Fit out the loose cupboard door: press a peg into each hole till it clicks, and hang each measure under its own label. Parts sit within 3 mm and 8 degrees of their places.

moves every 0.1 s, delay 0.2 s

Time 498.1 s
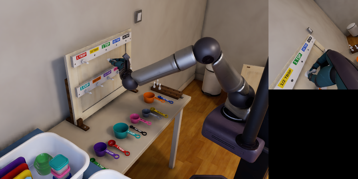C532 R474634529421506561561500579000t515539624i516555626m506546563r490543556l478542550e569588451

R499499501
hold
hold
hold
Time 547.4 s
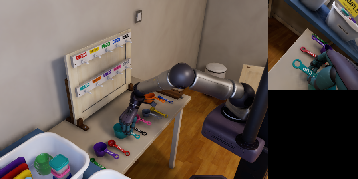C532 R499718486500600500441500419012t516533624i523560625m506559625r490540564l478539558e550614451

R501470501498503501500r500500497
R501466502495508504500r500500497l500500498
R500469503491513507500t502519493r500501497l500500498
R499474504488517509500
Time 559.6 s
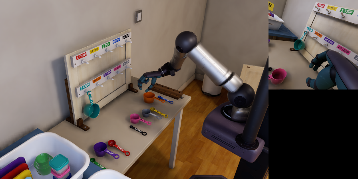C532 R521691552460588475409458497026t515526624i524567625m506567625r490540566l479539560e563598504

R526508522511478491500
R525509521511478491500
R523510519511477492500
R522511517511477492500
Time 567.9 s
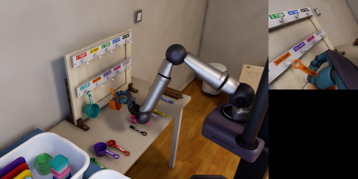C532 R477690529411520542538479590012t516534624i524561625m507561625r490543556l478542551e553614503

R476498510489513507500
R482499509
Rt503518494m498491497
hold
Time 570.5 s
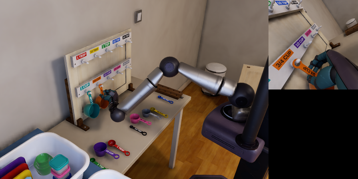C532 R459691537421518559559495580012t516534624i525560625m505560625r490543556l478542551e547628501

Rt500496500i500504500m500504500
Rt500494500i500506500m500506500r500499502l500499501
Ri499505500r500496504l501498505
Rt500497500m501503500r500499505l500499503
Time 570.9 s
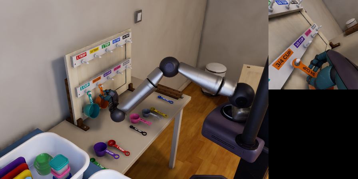C532 R459692537421518559559495580018t516530624i525564625m505563625r490543556l478542551e547628501

Rr500499503l501498505
Rr500501504l500500503
R502499500
R503498499r500501503l500500502
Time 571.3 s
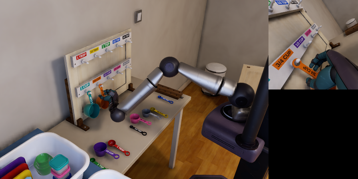C532 R459692537421518559559495580026t515526625i524568625m506567625r490541561l478540556e547628501

R505498497r500500502
R511497493
R519495487501498500500r500499501l501500501
R524494483503495498500r500499501
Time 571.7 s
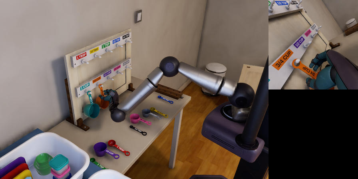C532 R460691537421518559559495581026t515526624i524568625m506567625r490541564l478540558e547628501

R525494481506489495500l501499501
R522494482510484493500r500500501
R518495484511481491500
R514497485512479491500
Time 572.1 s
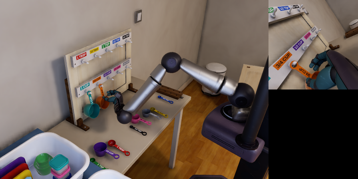C532 R466690531418518554553490584026t515526624i524568625m506567625r490540566l479539559e548623501

R511497485512479490500
R509498485513479490500
R508497485513479491500
R507498483513479491500
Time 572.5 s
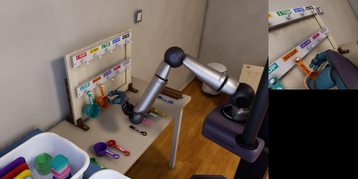C532 R469689526410521537532474591026t515526624i524568625m506567625r490540566l479539560e551615501

R507498482513479491500
R506498481513479491500
R505498481513479491500
R504498480513479491500
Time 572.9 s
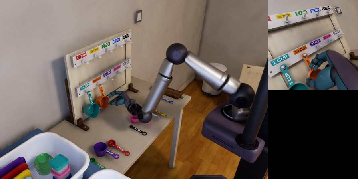C532 R471689520406527520507459591026t515526625i524568625m506567625r490540566l479539560e553611499

R504499478513479491500
R503498477513479491500
R503499476513479491500
R502498476513479491500
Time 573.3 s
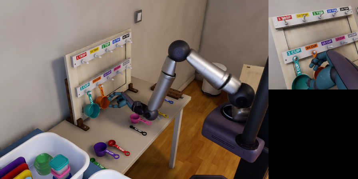C532 R472689513406534502483447583026t515526624i524568625m506568625r490540566l479539560e555607498

R502499475513479491500
R501499475514479491500
R501499474514479491500
R501500473514479491500
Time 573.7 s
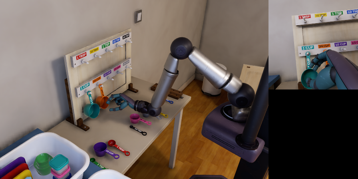C532 R472689504411544487460439569026t515526625i524568625m506568625r490540566l479539560e557603496

R501499473514479491500
R500500472514479491500
R500500472514479491500
R500500471514479491500
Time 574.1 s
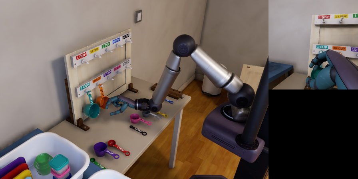C532 R472690495421556476440436547026t515526625i524568625m506568625r490540566l479539560e559599493

R500501471514479491500e505489488
R500501471514480491500
R500502471514480491500
R499502471514480491500
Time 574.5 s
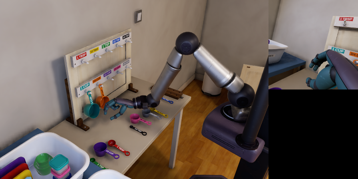C532 R472691486433567468426437522026t515526625i524568625m506568625r490540566l479539560e561595490

R499502471514480491500
R499503472515480491500
R499503472515480491500
R500504472515480491500
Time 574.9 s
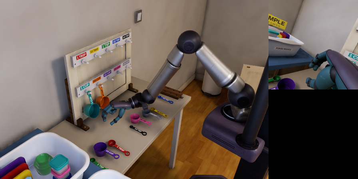C532 R472692477448578466418443496026t515526625i524568625m506568625r490540566l479539560e562592487

R500505473515480490500
R500505473515480490500
R500506474515480490500
R500507476515481491500
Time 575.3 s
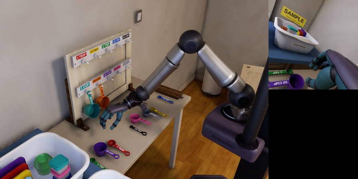C532 R472694468464588470416455469026t515526625i524568625m506568625r490540566l479539560e563591484

R500509477515481491500
R500510478515481490500
R500512480515481490500
R500513482515481490500
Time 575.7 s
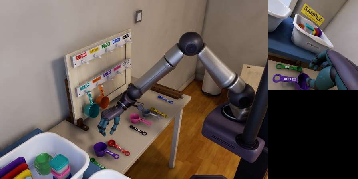C532 R472697460479595479421470446026t515526625i524568625m506568625r490540566l479539560e562591480

R500516484515481490500
R501521486514482490500
R501526490512486492500
R501524494508490494500
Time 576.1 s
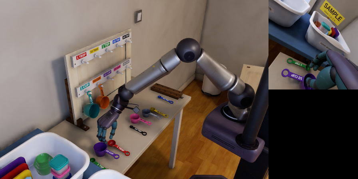C532 R472702455493599491432489427026t515526625i524568625m506568625r490540566l479539560e558595472

R501516497
hold
hold
hold
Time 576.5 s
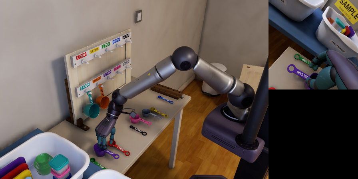C532 R472709454500600500440500420026t515526625i524568625m506568625r490540566l479539560e554602466

hold
R501507499500499500500
R501514499
R501521499500498500500
R501522500
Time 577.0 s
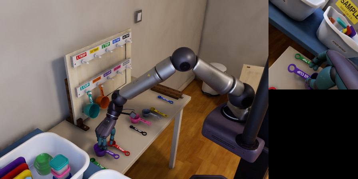C532 R473710453500600500441500419026t515526625i524568625m506568625r490540566l479539560e554602466

R501522500
R501518500
R502513500
hold
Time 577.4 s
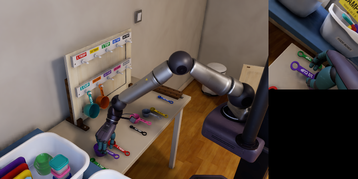C532 R472717453500600500442500418026t515526624i524568625m506568625r490540566l479539560e551607466

hold
hold
hold
Rt500505500i500496500m500495500
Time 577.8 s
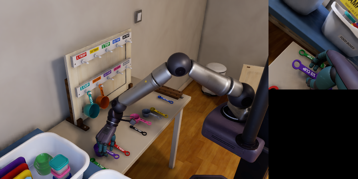C532 R473720453500600500442500418026t515526625i524568625m506568625r490540566l479539560e550609467

hold
Rt500505500m500495500
Rt499505500i500496500m500495500
Rt499505500m500495500
Rt499500500i500496500m499500500
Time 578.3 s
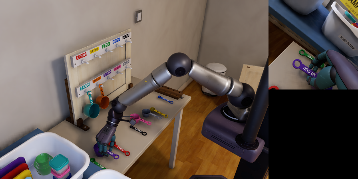C532 R473720453500600500442500418017t516531625i524564625m506562625r490540566l479539560e550609467

Rt500502499i500501500m500499499
R501499500t501510497i499498499m500495498r500500499l500500499
Rt502518494i499494498m500492497r500500497l500500497
Rt502521493i499491497m499489496l501500497
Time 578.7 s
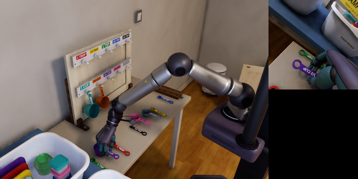C532 R473720453500600500442500418015t515532625i524562625m506561625r490540566l479539560e550609467

R501497500i499491497r500500497
R501487500r500500497l501501497
R501475500500501501500
R502466503497505503500m500490495r500500497l500500498
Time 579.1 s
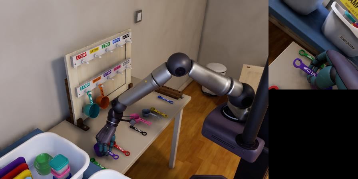C532 R473720453500600500442500418012t515534624i524561625m506560626r490540563l479539557e550609467

R503463506492510504500r500500497l500500498
R505467512489514506500
R506473515486517507500
R507479518486518508500t501519493r500501498l500501498
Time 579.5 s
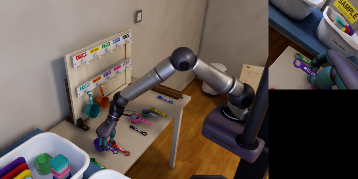C532 R473710454497600496437495422012t515534624i524561625m506560625r490540559l479539553e553603467

R507482520485519508500
R508485523485519508500
R508486525485520509500r499501499l500501499
R509487527485520509500
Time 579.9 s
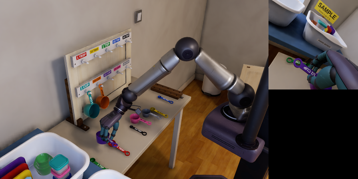C532 R474704459487597482425478438012t515534624i524561625m506560625r491541557l479540551e558596476

R509488528486520508500
R510489529486520508500r500502499
R510490530486520508500
R510491532486520508500
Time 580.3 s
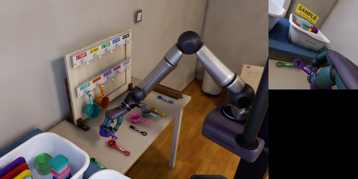C532 R476700467473592471416462460012t515534624i524561625m506560625r490542556l478541551e562592485

R510491534486521508500
R511492534486521508500
R511493535486521509500
R511494535487520509500
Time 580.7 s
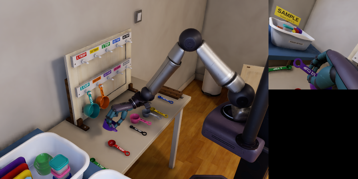C532 R478697476458584465414451485012t515534624i524561625m506560625r490543556l478541551e564591491

R511495536487520509500e499506512
R511495535487520508500
R511495536487521508500
R511495535487521508500
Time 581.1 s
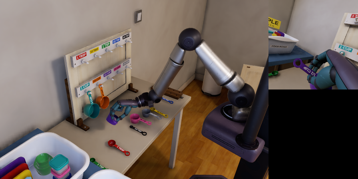C532 R480694487443574464419443512012t515534624i524561625m506560625r490543556l478541551e565592496

R511496535487521508500
R511496535487521509500
R510497535487521509500
R510497534487521509500
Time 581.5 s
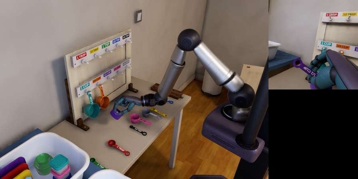C532 R483693498429564469429440538012t515534624i524561625m506560625r490543556l478541551e565594500

R509498534487521509500
R509497533487521509500
R508498532487521509500
R507498531487521509500
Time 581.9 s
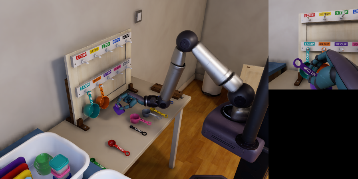C532 R485692510418552478446441560012t515534624i524561625m506560625r490543556l478541551e564598505

R507499531487521509500
R506499530488521509500
R505498529488521509500
R504499527488521509500
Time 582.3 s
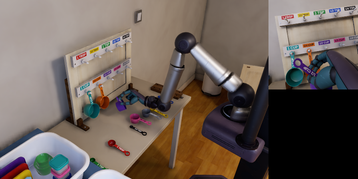C532 R487691520410542491468447578012t515534624i524561625m506560625r490543556l478541551e563601509

R504499527488521509500
R503499526487521509500
R502499524487521509500
R501499523488521510500
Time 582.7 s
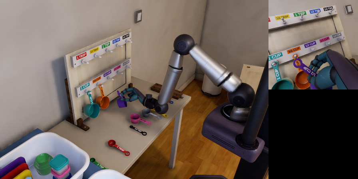C532 R488690529406533507492456589012t515534624i524561625m506560625r490543556l478541551e563605512

R500499522488521510500
R499500521488521510500
R497499520488520510500
R496499518488520510500
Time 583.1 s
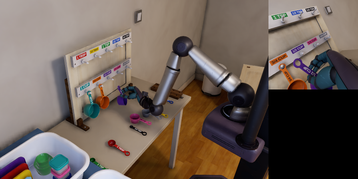C532 R488690538406525525517469594012t515534624i524561625m506560625r490543556l478541551e562608515

R495499517488520510500
R492499517488521510500
R490500518488520510500
R485499518490517509500
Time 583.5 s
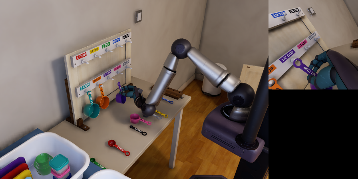C532 R486690544411519542539484590012t515534624i524561625m506560625r490543556l478541551e561612517

R483499517492513507500
R486499512495508504500
hold
hold
